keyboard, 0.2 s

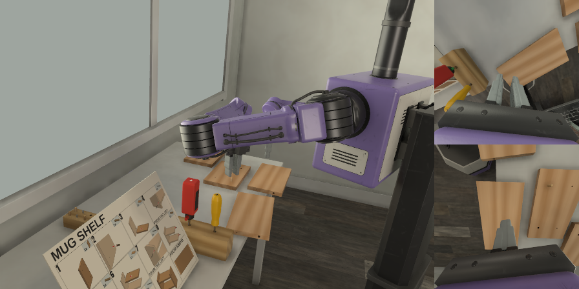R 262 554 1452, 0 100 0, -99 0 13, 0. L 88 494 1110, 0 100 0, 84 0 53, 20. Base. Camera 1458, 3 34 94, 100 -7 0

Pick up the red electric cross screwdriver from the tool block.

B -31 -1 4.5
